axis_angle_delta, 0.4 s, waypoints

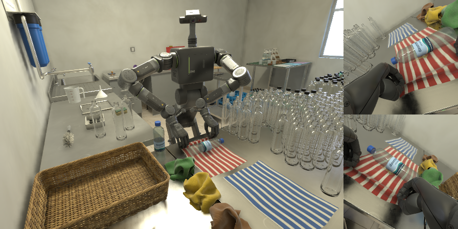R 366 -252 14, 1 15 -99, 99 17 3, 0, tips 16 50 117, 21 58 123, 4 59 123, -12 61 121, -28 64 110. L 350 -67 14, 10 -12 -99, -96 -25 -7, 0, tips 17 -50 117, 21 -56 122, 4 -59 122, -12 -60 121, -28 -62 110. Base. Camera 1234 -654 604, -87 33 -38, 37 93 -4

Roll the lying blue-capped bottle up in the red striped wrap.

right position: 0.4 0.1 -0.1; rotation: 0.47 0.83 -0.30 0.2; thumb: 0.1 0.8 -0.3; index: -0.1 -0.9 -0.3; middle: 0.0 -0.4 -0.1; ring: 0.0 -0.3 0.1; little: 0.1 -0.5 0.0
left position: 0.4 0.1 0.0; rotation: 0.03 -0.77 -0.63 0.3; thumb: 0.1 -0.2 0.0; index: -0.1 0.6 -0.1; middle: 0.0 0.3 0.1; ring: 0.0 0.3 0.0; little: 0.0 0.4 0.0
base: 0.0 0.0 0.0
